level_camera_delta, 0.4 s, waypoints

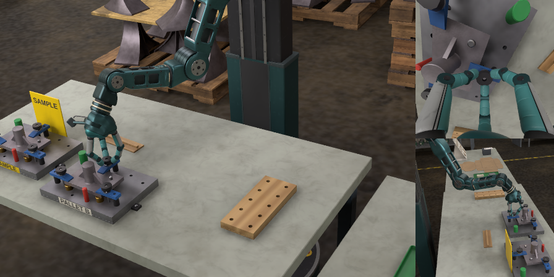R -383 992 1554, 1 100 -1, 69 0 72, 26, tips 0 -22 152, 18 10 152, -18 10 152. Base. Camera 1080, -4 52 85, 100 8 0

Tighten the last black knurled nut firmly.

R500499500500474501504t500497499i501501500m498501500 B500500500
